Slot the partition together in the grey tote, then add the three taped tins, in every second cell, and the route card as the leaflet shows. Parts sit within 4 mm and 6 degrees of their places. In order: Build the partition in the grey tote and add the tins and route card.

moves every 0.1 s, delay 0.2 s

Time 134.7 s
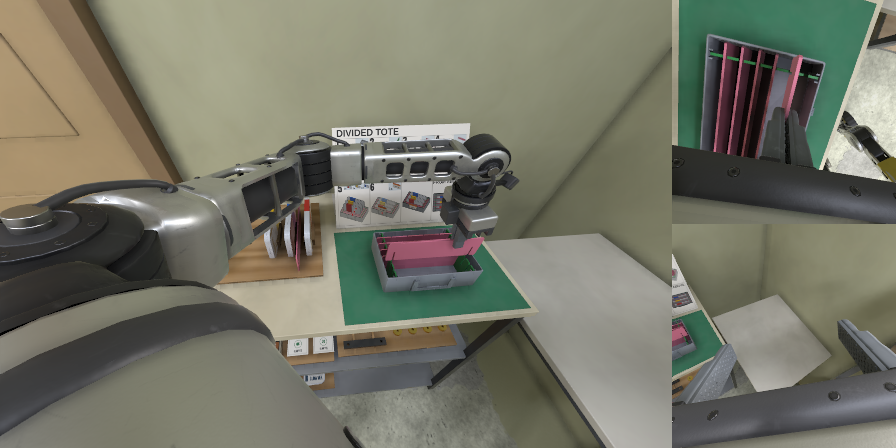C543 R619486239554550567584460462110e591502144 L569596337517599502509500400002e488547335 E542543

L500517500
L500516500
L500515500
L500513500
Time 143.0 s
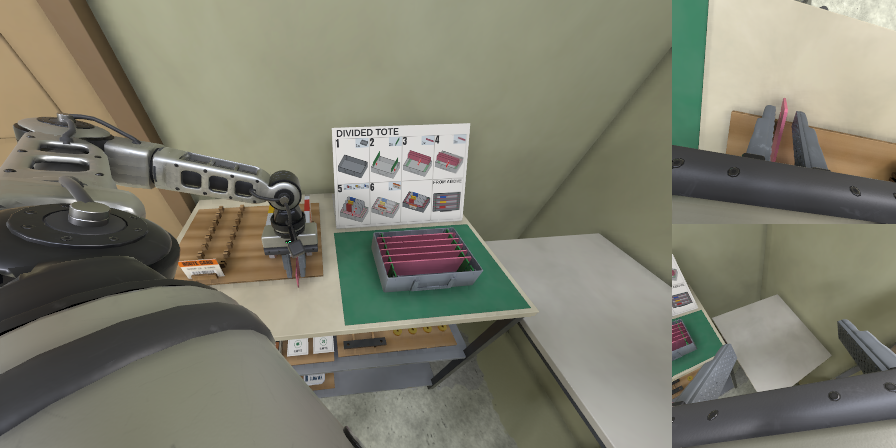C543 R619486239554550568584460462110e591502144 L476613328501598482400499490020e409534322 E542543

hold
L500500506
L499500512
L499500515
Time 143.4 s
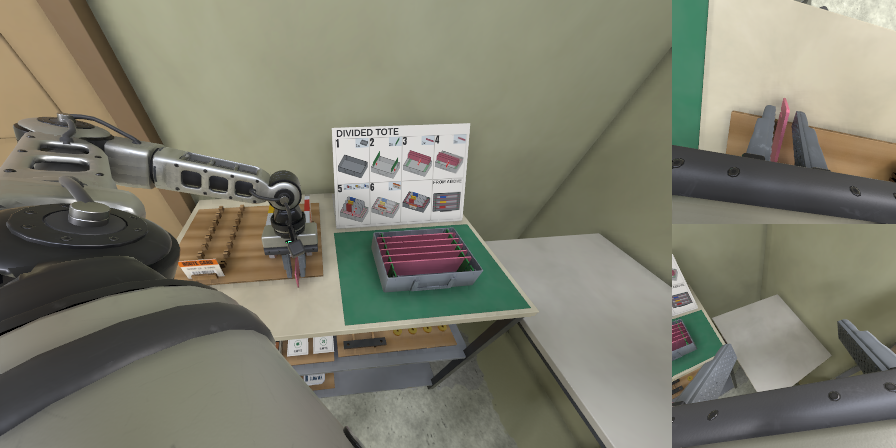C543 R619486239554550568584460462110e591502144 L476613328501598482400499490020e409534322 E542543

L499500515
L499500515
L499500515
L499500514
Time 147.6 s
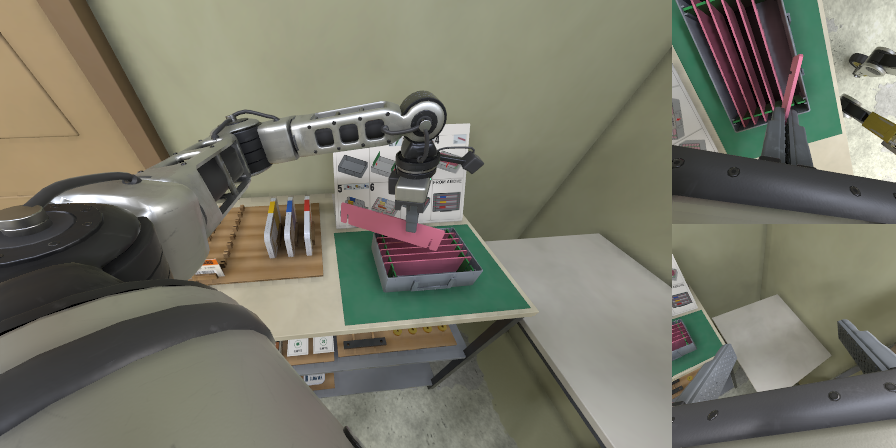C543 R619486239554550567584460462110e591502144 L542582334515599493462500407002e462541342 E542543

L538515496500482500500
L537518497501482500500
L535520498501483500500
L526519498500488499500
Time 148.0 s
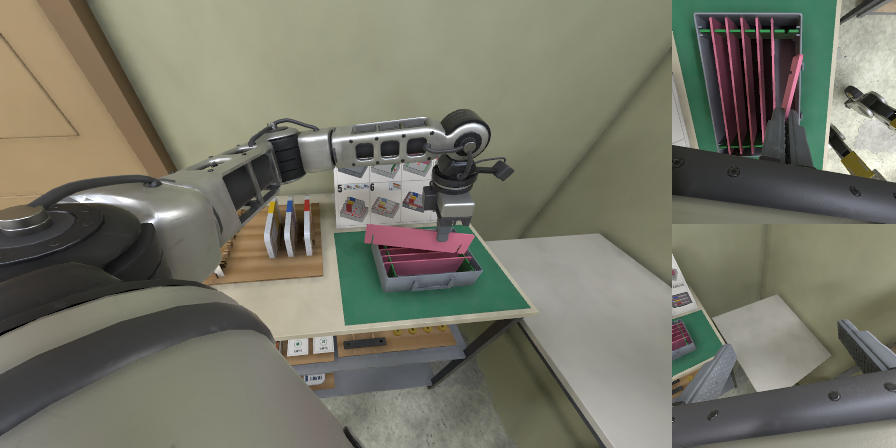C543 R619486239554550567584460462110e591502144 L558587332516599497489499401002e478543339 E542543

L515517499500493499500
L506510500
hold
hold
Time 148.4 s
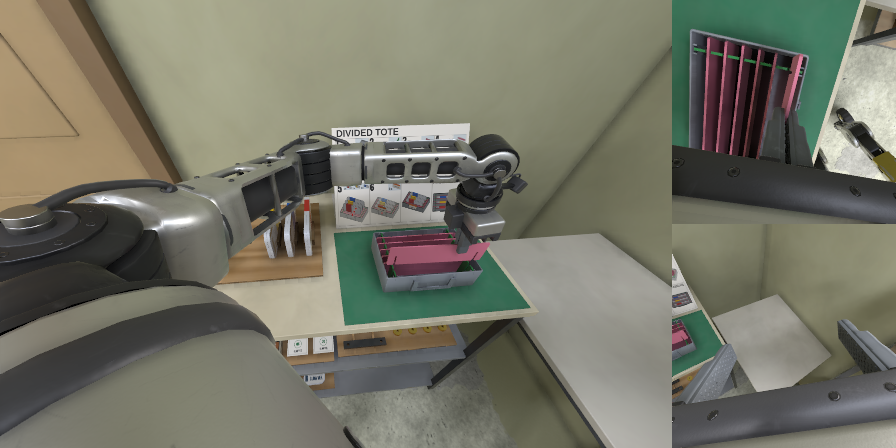C543 R619486239554550567584460462110e591502144 L569595332517599501508500400002e488547335 E542543

hold
L499506500
L499513500
L499517500
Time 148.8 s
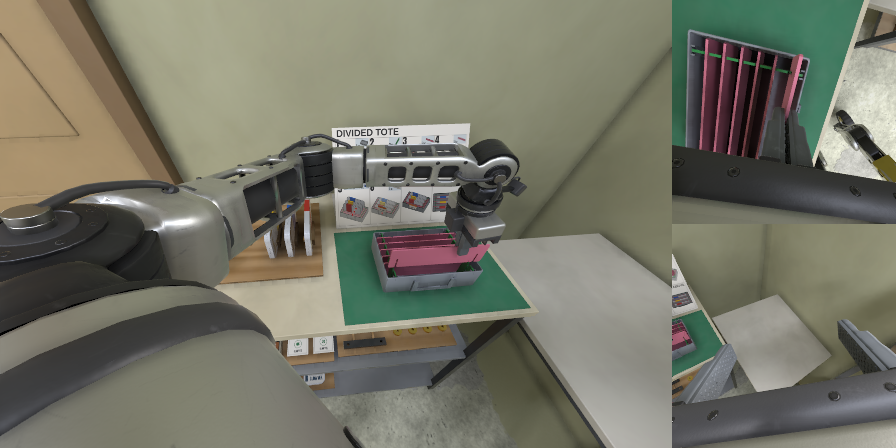C543 R619486239554550568584460462110e591502144 L570596332517599501508500400002e489547335 E542543

L500517500
L500515500
L500512500
L500510500
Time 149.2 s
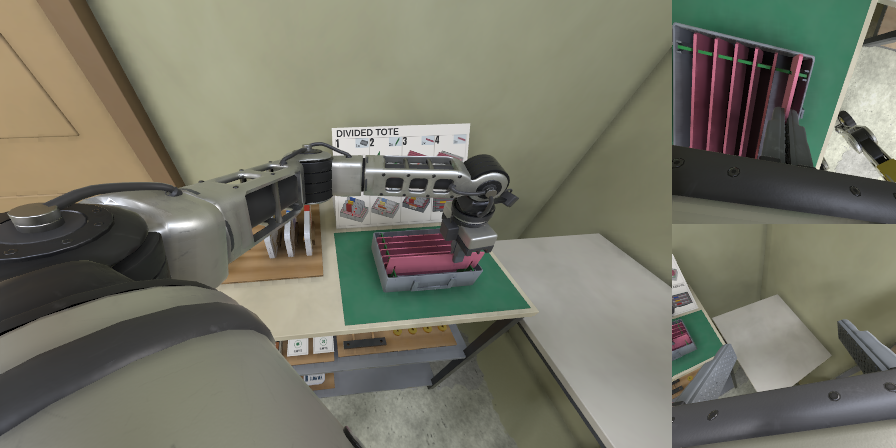C543 R619486239554550568584460462110e591502144 L570604332517599501508500400002e488550334 E542543

L500510500
L500513500
L500515500
L500514500
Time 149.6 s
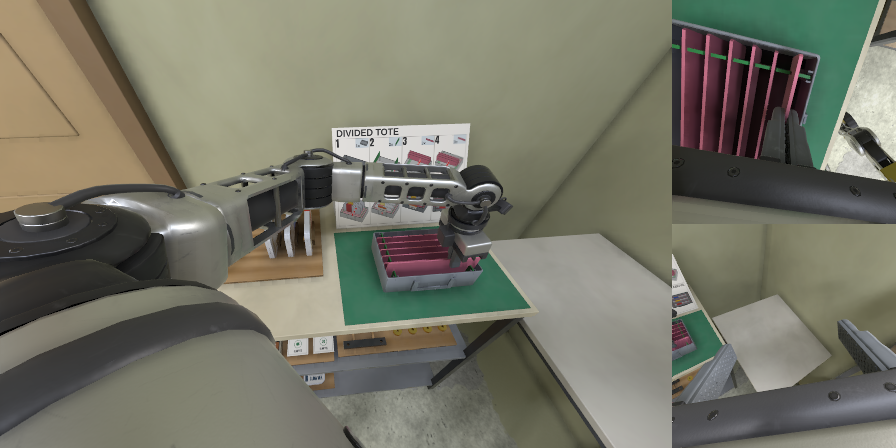C543 R619486239554550568584460462110e591502144 L570608332517599501508500400002e488552334 E542543

L500510500
L500505500
hold
hold
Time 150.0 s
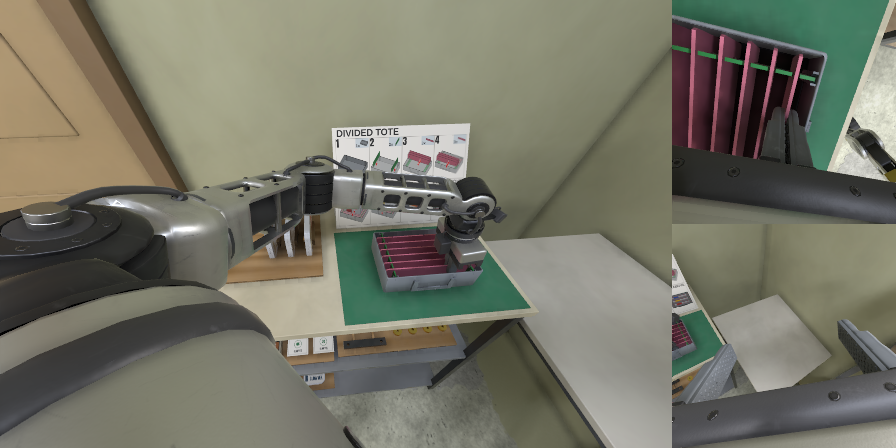C543 R619486239554550568584460462110e591502144 L570614332517599501508500400002e488555333 E542543

L500500500500500500511
hold
hold
hold
hold
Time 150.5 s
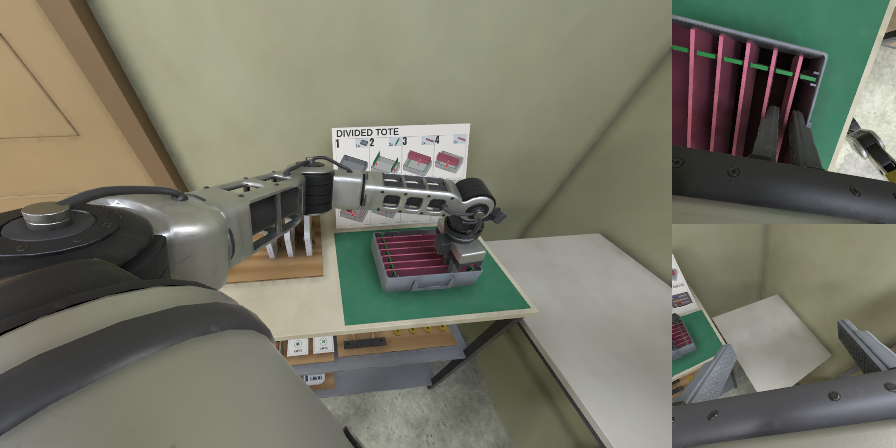C543 R619486239554550568584460462110e591502144 L570614332517599501508500400013e488555333 E542543

hold
L500489500
L500479500
L499475501
L496478501499501501500
L489483504500505500500
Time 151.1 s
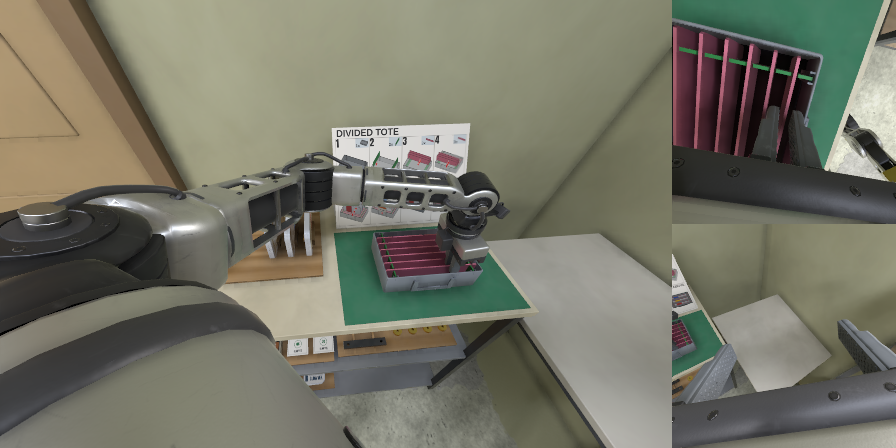C543 R619486239554550568584460462110e591502144 L570609332517598501508500400013e488553333 E542543

L479489508500509500517
L468491512500514500500
L461491514500517500500
L458492515500519500500
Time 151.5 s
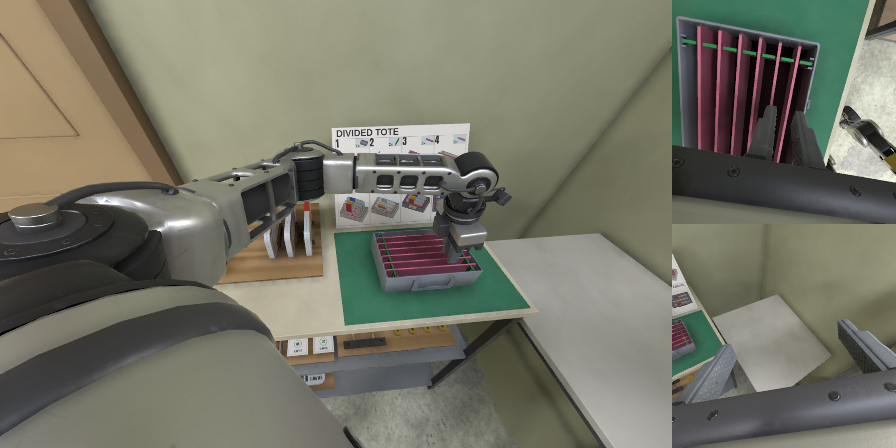C543 R619486239554550568584460462110e591502144 L565602333517599500501500400030e483549336 E542543

L457493515499519500500
L457493515499519501500
L457494515500519501500
L458494515500519500500
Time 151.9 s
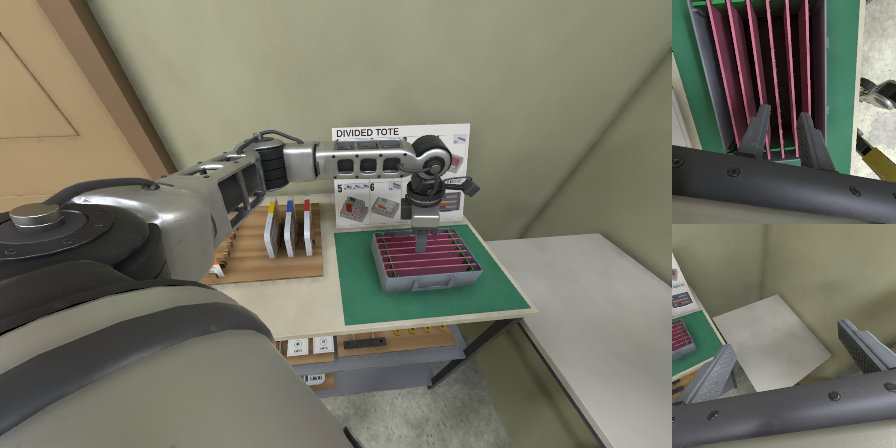C543 R619486239554550568584460462110e591502144 L547598340517598495474500403030e466547340 E542543

L458495516500518500500
L457495516500518500500
L457495515500519501500
L457495515500519501500
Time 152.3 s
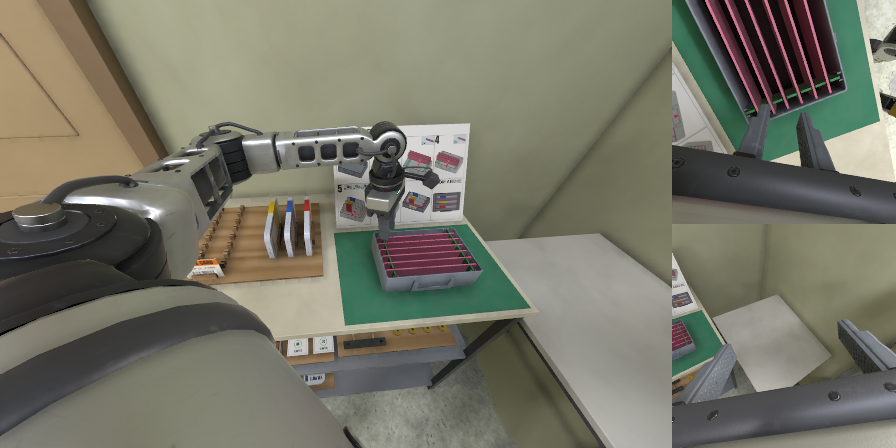C543 R619486239554550568584460462110e591502144 L529595346515598491449500414030e449544340 E542543

L457495515500519500500
L457496516500519500500
L457496516499519500500
L457496516499519501500
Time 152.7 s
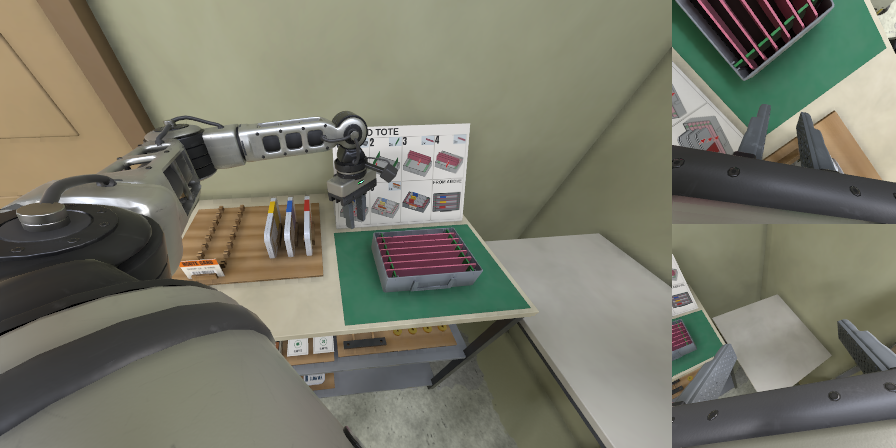C543 R619486239554550568584460462110e591502144 L510593353512599488427500432030e435541337 E542543

L457497516500519500500
L457497515500519500500
L457498515500519500500
L458499516500519500500
